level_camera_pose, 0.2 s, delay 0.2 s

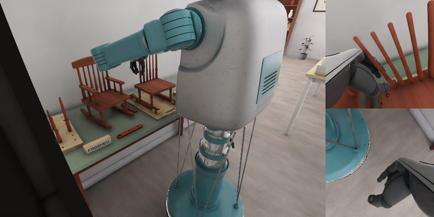R 452 802 898, 50 75 -44, -56 67 50, 24, tips 15 19 124, 16 74 126, 6 43 74. L -141 324 1027, 8 97 22, 85 5 -52, 24, tips 15 -27 124, 24 -66 125, 6 -66 125. Base. Camera 1260, 0 49 87, 100 0 0
R613700475550575456444567550024t500500500i500500500m500500500 L465581507508597522585505448024t500500500i500500500m500500500 B500500500

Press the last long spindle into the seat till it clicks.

R613700475550575456444567550025t500500501m500500501 L460561504503600509585502448024
